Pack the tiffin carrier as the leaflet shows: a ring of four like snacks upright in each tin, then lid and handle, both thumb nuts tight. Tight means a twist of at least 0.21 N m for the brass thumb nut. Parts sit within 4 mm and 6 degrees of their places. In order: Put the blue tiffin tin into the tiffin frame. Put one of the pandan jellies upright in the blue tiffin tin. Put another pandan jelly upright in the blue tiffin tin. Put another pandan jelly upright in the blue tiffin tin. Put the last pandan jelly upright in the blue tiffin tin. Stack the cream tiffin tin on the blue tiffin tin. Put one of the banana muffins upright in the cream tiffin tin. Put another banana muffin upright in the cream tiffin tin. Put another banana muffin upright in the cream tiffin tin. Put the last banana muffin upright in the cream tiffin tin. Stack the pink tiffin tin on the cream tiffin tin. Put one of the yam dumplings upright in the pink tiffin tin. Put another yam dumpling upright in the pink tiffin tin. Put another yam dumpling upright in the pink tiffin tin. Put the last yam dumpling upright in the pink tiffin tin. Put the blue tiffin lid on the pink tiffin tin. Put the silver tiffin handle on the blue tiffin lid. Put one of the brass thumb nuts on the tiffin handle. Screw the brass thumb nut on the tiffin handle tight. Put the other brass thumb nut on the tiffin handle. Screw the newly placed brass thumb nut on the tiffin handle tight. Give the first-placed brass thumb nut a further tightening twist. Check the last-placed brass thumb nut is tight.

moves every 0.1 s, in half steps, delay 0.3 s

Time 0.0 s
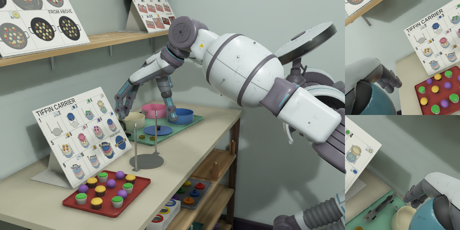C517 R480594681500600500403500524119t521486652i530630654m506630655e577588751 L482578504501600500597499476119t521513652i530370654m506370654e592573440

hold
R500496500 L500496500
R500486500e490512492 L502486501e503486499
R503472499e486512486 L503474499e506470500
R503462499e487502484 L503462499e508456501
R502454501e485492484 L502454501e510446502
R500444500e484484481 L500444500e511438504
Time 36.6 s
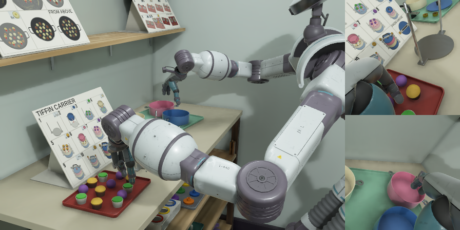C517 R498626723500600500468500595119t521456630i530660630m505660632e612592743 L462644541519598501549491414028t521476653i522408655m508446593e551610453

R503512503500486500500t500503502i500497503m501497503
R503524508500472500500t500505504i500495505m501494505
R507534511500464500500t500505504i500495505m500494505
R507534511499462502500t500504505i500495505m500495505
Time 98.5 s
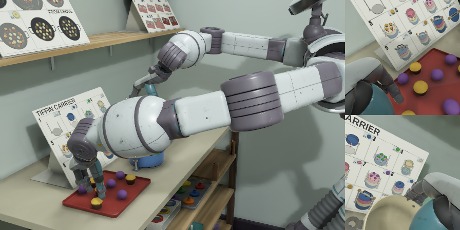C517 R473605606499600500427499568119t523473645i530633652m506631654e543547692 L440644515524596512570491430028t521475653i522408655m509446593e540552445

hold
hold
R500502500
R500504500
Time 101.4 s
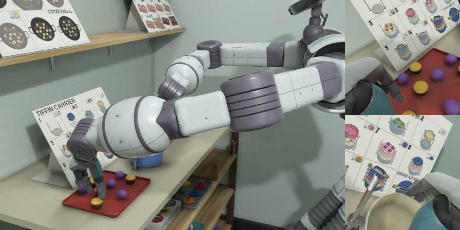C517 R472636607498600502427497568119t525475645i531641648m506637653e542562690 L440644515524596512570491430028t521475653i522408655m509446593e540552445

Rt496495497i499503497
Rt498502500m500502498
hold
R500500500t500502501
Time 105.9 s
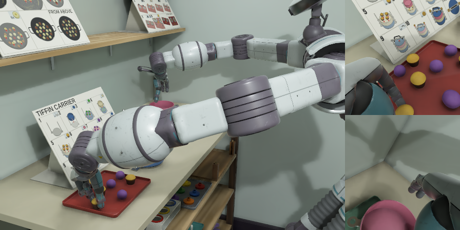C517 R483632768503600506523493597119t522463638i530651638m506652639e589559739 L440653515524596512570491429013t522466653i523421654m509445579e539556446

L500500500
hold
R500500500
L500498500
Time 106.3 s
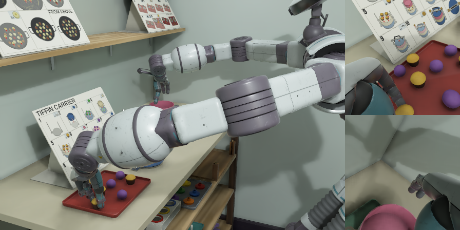C517 R483636772503600506526493596119t522463638i530651638m506652639e587561738 L440653515525596512570491429013t522466653i523421654m509445579e539556446

L501484503
L504470506
L519460524500502500500
L539460545500506500500
L554460565500508500500e516476487
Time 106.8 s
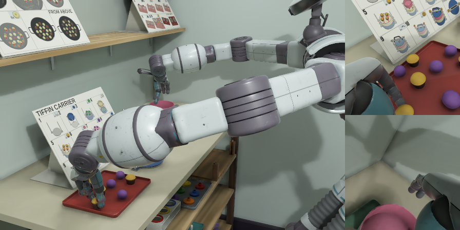C517 R483636772503600507526493596119t522463638i530651638m506652639e588561738 L440652515525596512570491429013t522466653i523421654m509445579e539555446

L563462575501508498500e509472493
L567464583501510498500e508472495
L569468584500510500500e503478499
L568472586501510498500e499482502
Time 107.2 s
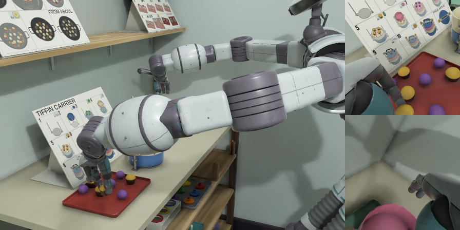C517 R483636772503600507526493596119t522463638i530651638m506652639e588561738 L446644521524596511568491428013t522466652i523421654m509445579e542551444

L568472586501510498500e496484505
L563470588503510499500e489476513
L560472591503510499500
L554472595501510498500
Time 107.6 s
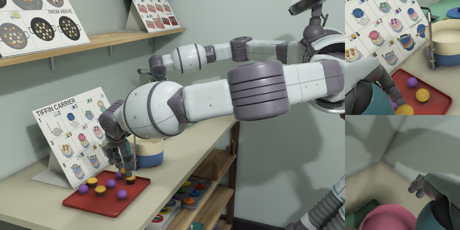C517 R483636772503600507526493596119t522463638i530651638m506652639e587561738 L462637540525596509563491423013t522466652i523421654m509445579e543546443

L549476598501508498500e467474537
L540474603500508500500e458468550
L533472604500510500500e453472557
L522476607501510498500e447478568
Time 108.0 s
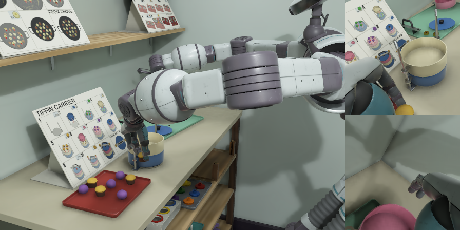C517 R483636772503600507526493596119t522463638i530651638m506652639e587561738 L474631559526596508557491418013t522466652i523421654m509445579e539541447

L510476609503508499500e446478576
L501480611502508501500e445480584
L499486609e448482587
L497498597500502500500e455488579
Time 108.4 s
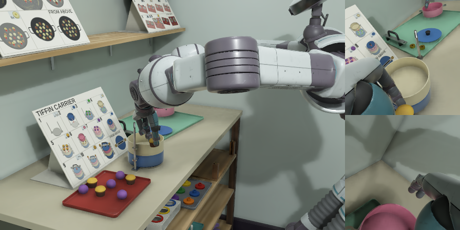C517 R483636772503600507526493596119t522463638i530651638m506652639e587561738 L482625581527596505552490415013t522466652i523421654m509445579e529535459

L498508578e468494569
L500524545e478508541
L497528518e490512515
L499522502502500501500e496508505
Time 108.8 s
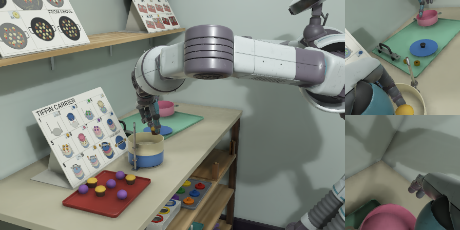C517 R483636772503600507526493596119t522463638i530651638m506652639e587561738 L482622603527596504548490413013t522466652i523421654m509445579e519531477

hold
hold
hold
L499516502
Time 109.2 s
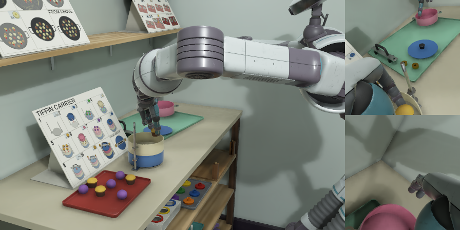C517 R483636772503600507526493596119t522463638i530651638m506652639e588561738 L481627610527596504548490413013t522466652i523421654m509445579e515533484

L497534501
L497546501
L497544501e492518510
L500536500e495510509
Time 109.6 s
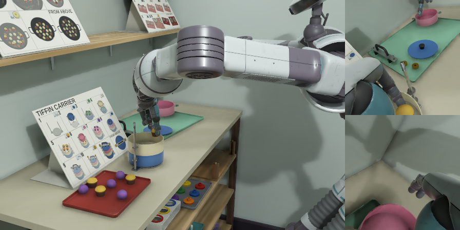C517 R483636772503600507526493596119t522463638i530651638m506652639e587561737 L481628610527596505548491413013t522466652i523421654m509445579e515533484

L502528501t500495499i501506499
L499512502501500503500t500498500i500502500
Lt500501500i500499500
L500500500
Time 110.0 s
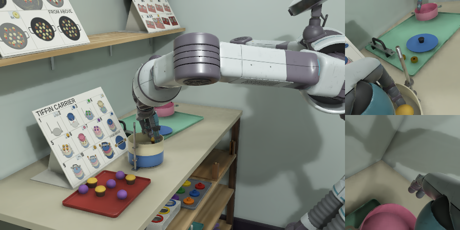C517 R483636771503600507526493596119t522463638i530651638m506652639e588562738 L481637610527596505548491413013t522466652i523421654m509445579e513538486

Lt500501500i500499500
Lt500501500i500499500
Lt500503500i499497500
Lt500506500i499493500m500501504
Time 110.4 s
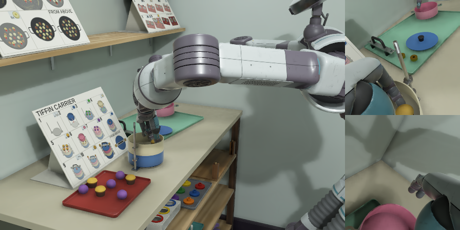C517 R483636772503600507526493596119t522463638i530651638m506652639e587561737 L481639610527596505548491413015t522467653i523419654m509445579e513538486

Lm500500507
Lm500500507
Li500498500m500500508
Lm500500507
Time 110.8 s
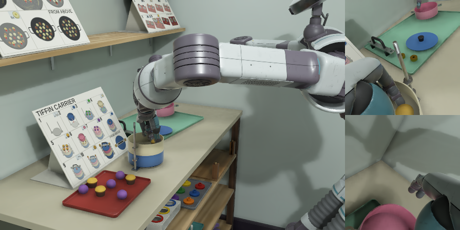C517 R483636772503600507526493596119t522463638i530651638m506652639e587561738 L481639610527596505548491413018t521469653i523417654m509445579e513538486

Lm500500503
Lm500500503
hold
L500496500
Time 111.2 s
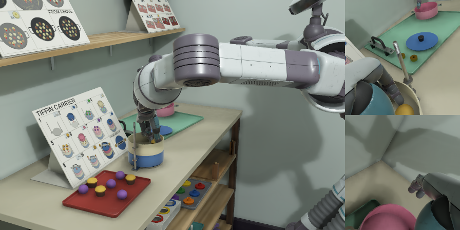C517 R483636772503600507526493596119t522463638i530651638m506652639e587561737 L481639610527596505548491413025t521473653i522411655m509446590e513538486

L500478500
L500456500t500502500i499497500
L500444496e509476486
Re498498499 L500444483e513472477
L499458452500502504500e527482450
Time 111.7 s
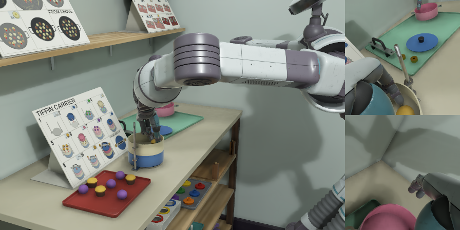C517 R483636772503600507526493596119t522463638i530651638m506652639e587561738 L481636610527596505548491413025t521474653i522411655m509446593e514537486

L497464424500506511500e539486425
L502498394499508513500e550512408
L498500386502510518500e559518400
L492506386502510518500e563522402
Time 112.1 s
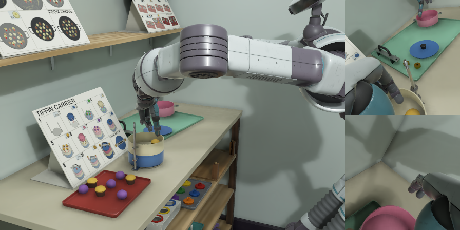C517 R482635772503600507526493596119t522463638i530651638m506652639e588560738 L481625604524597505547493412028t521475653i522408655m509446593e517532480

L484514389502510518500e564532411
L471520395502510518500e559540422
L457520398502510518500e551540438
L446526405503510516500e541536454
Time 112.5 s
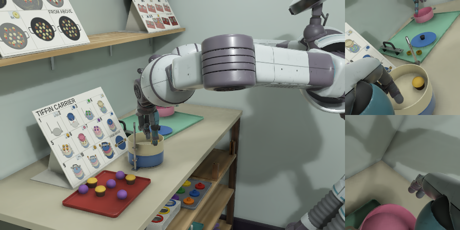C517 R483636771503600507526493596119t522463638i530651638m506652639e587561737 L479626580512599505542500409028t521475653i522408655m509446593e529535460

L438528410503508516500
L426528419502508518500
L422534423504510519500
L418532428504510519500e505540493
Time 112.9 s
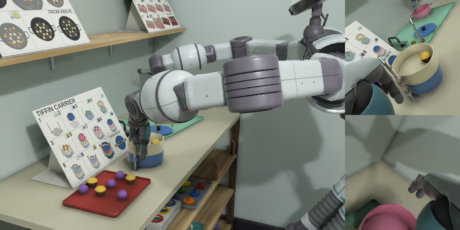C517 R483636772503600507526493596119t522463638i530651638m506652639e588561738 L471630562501600507535506407028t521475653i522408655m509446593e540543446

L419532431504508517500e501534498
L425530439504508517500e497534503
L436528448504506517500e493534506
L458528465502504511500
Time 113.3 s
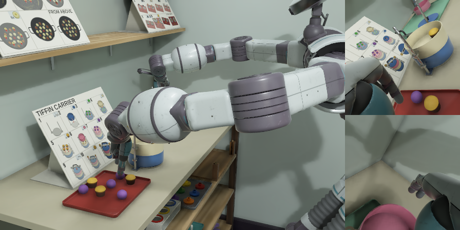C517 R483636772503600507526493596119t522463638i530651638m506652639e587561738 L452637544488599511527514405028t521475653i522408655m509446593e544552442

L479524481
L493514495
hold
hold
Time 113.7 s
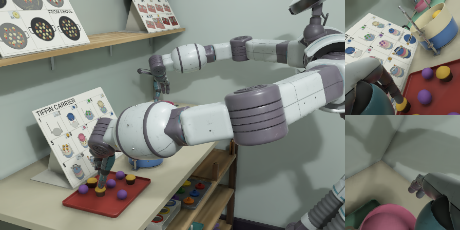C517 R483636771503600507526493596119t522463638i530651638m506652639e587561737 L441643535480597514521519404028t521475653i522408655m509446593e543559443

hold
L501518498
L503536499
L502542501
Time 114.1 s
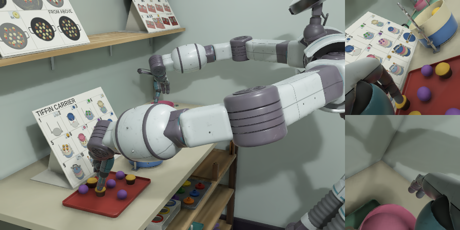C517 R483636772503600507526493596119t522463638i530651638m506652639e587561737 L440644535479597514521518404028t521475653i522408655m509446593e542560443

L499534502
L500522500
hold
hold
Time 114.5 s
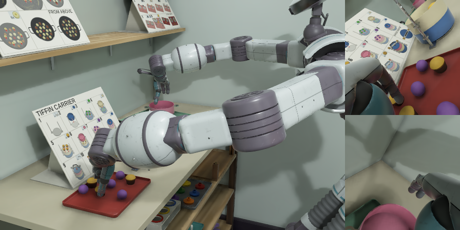C517 R483636772503600507526493596119t522463638i530651638m506652639e587561737 L440651535479597514521519404028t521475653i522408655m509446593e542562444

Lt500499500i500501500
Lt500496500i501505500
hold
Li501504500
Lt500497500i500504500
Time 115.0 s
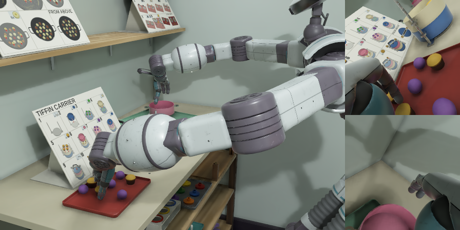C517 R483636772503600507526493596119t522463638i530651638m506652639e587561737 L440652535479597514521518404028t521475653i522408655m509446593e542564444

Li500504500
Lt500497500i500504500
Lt500497500i501504500
Lt500501500i500499500
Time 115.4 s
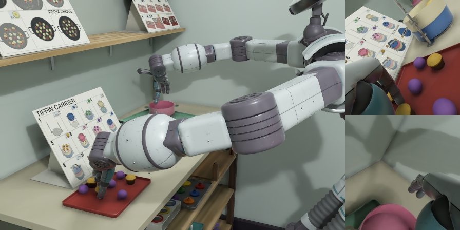C517 R483636772503600507526493596119t522463638i530651638m506652639e587561737 L440652535479597514521518404022t521472653i523413655m509446593e542564444

Lt500499500i500503500
Lt500495499i500506498m500500497
Lt501492499i501509498m500501496
hold
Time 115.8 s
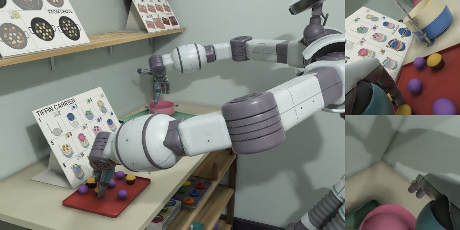C517 R483636772503600507526493596119t522463638i530651638m506652639e587561737 L440652535479597514521518404018t522470653i523416655m509446593e542564444

Lt501491499i501507499m500500496
Lm500500496
Li501508498m500500496
Lt500491498i501509498m500500496
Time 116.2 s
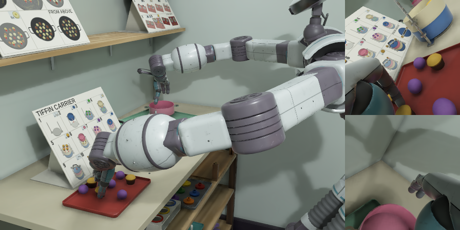C517 R483636772503600507526493596119t522463638i530651638m506652639e587561737 L440652535479597514521518404016t522469653i523419654m509446589e542564444

L500498500
L500486500m500500496
L500472504e504482495
L506458517t501492498m500499497e501474496
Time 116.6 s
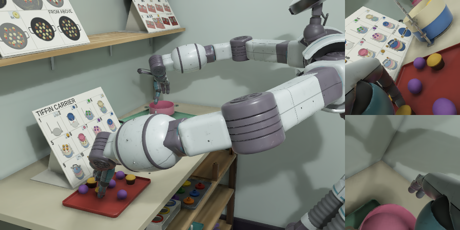C517 R483636772503600507526493596119t522463638i530651638m506652639e587561737 L440652535479597514521518404014t522467653i523419654m509446585e542564444

L511448534500498500500e498468499
L514432552500494500500e501460498
L518420565500490500500t502493499m500499499e494450504
L523416571500488500500e493440508
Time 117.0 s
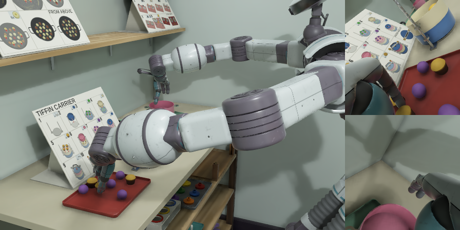C517 R483636771503600507526493596119t522463638i530651638m506652639e587561738 L441647536479597514521519404013t521466653i523420654m509446581e542561444

L521414574500488500500
L524418578503488499500
L526428578501488498500e483434523
L526430583500488500500
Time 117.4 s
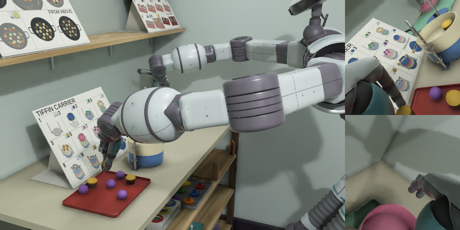C517 R483636772503600507526493596119t522463638i530651638m506652639e587561738 L444632548478597513528518406013t521466653i523420654m509444579e541551444

L531432587500488500500e478442535
L534436590500488500500e480460531
L534444590500488500500
L535454594500488500500
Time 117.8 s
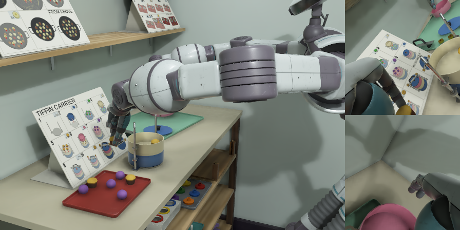C517 R483636771503600507526493596119t522463638i530651638m506652639e587561738 L449616564477597511536519409013t522466653i523421654m509444579e538537449

L536464597502490501500
L536496591t501492498e462486556
L530528578e461504554
L523566558e462530543
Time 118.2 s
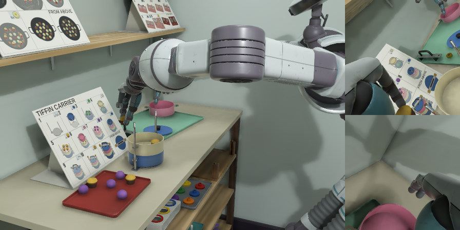C517 R483636772503600507526493596119t522463638i530651638m506652639e587561738 L456605581476597509543519412013t522466653i523421654m509444579e532529458

L516594538e465552532
L507608520
L503604508
L499576502
